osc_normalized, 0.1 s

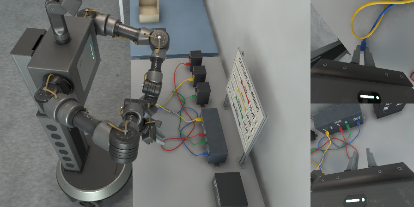R 510 -208 977, 63 8 -77, 13 -99 0, 25. L 384 44 823, -21 17 -96, 77 -58 -27, 13. Base. Camera 567 -928 2139, -8 62 -78, 99 13 0

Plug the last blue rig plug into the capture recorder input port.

[-0.006, 0.013, -0.004, 0.022, -0.003, -0.007, 0.55, 0.020, -0.036, 0.022, 0.001, 0.000, 0.113, 1.00, 0.000, 0.000, 0.000]
